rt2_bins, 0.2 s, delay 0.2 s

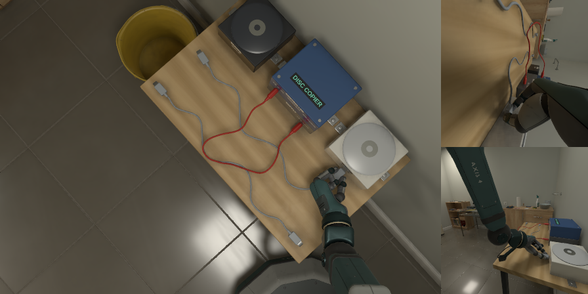R -83 -537 31, -66 -44 -61, 57 -82 -3, 3, tips 19 35 123, 15 61 126, 7 45 63. Base. Camera 217 -532 1373, -2 -9 -100, -98 18 1

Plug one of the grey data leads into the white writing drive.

0 128 128 128 128 128 128 255 128 128 128 128 128 128 128 128 128 128 128 128
